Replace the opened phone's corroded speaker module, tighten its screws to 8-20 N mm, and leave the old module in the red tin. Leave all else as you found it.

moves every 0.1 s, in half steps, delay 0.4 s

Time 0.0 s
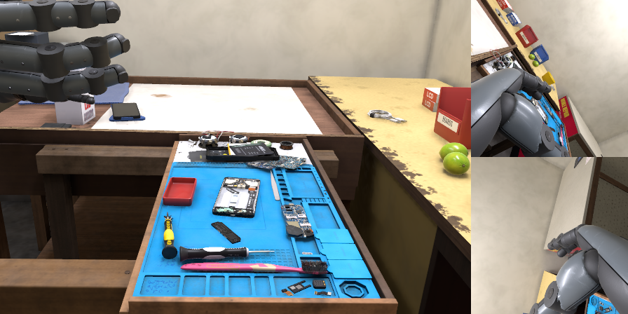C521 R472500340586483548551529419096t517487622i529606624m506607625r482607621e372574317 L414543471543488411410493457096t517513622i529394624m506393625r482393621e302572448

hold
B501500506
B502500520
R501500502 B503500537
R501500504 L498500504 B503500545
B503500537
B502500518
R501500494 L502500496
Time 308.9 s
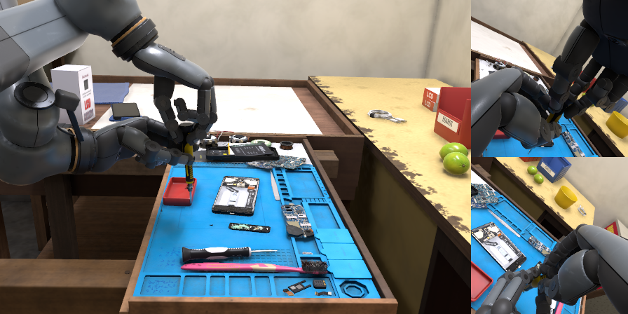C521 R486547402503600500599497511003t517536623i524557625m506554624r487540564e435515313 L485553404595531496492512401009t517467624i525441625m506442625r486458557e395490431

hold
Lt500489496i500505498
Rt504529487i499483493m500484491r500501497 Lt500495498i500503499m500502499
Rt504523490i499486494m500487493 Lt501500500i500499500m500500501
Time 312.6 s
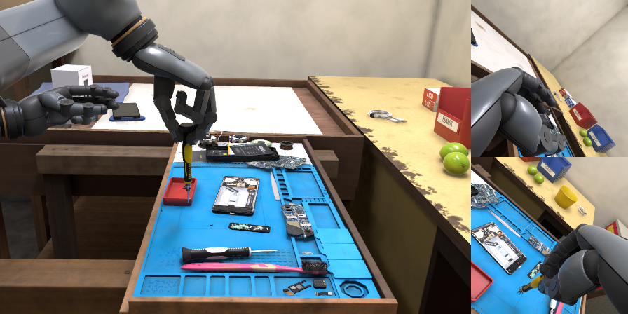C521 R486547402503600500599497511004t517535623i524557625m506554625r486543556e435515313 L447543435600501495495505400043t517483624i526424625m506424625r487460567e388468440

R540508499494422502500e491480463
R553510493496400501500
R552506492500402500500t501512496i499493497m500494497e493472472
R547506491502410499500
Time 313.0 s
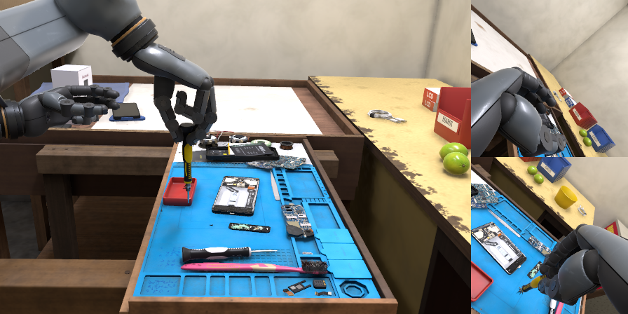C521 R487547403503600500598498519004t517535623i524557625m506554625r486543556e435515312 L447544435600501495495505400043t517483624i526424625m506424625r487460567e388468440

R545502492502414499500
R543502494500414500500
R540502496502420499500
R527502499502444499500
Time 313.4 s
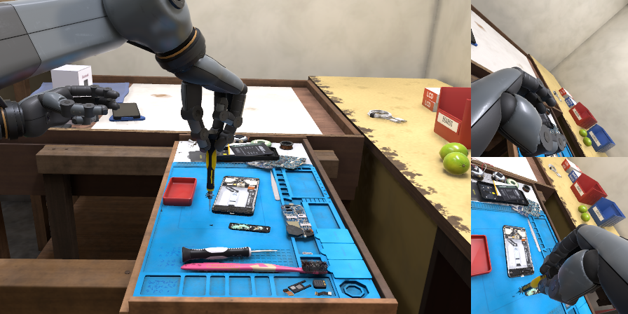C521 R498550401502600499563499578004t517535623i524557624m506554625r486543556e434510307 L447544435600501495495505400043t517483624i526424625m506424625r487460567e388468440

R514502499502466499500
R510500497499476498500
R510502497499480498500
R512502498500480500500
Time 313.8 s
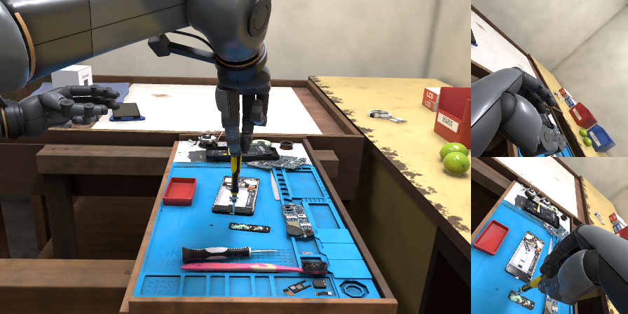C521 R506550400502600501513498599004t517535623i524557624m506554625r486543556e437510318 L447544435600502495495505400043t517483624i526424625m506424625r487460567e388468440

R512504498500480500500
R510500500500480500500
R509500498499480498500
R512500498499478498500
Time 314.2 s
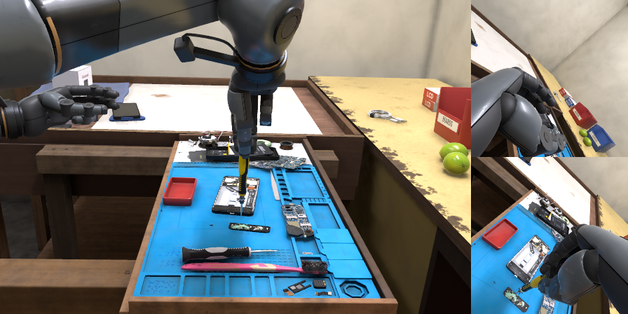C521 R508551400502600502497498600004t517535623i524557624m506554625r486543556e438510326 L447544435600501495495505400043t517483624i526424625m506424625r487460567e388468440

R519494498500480497500
R514496499500482500500e487462602
R500504500498488501500e489474580
hold
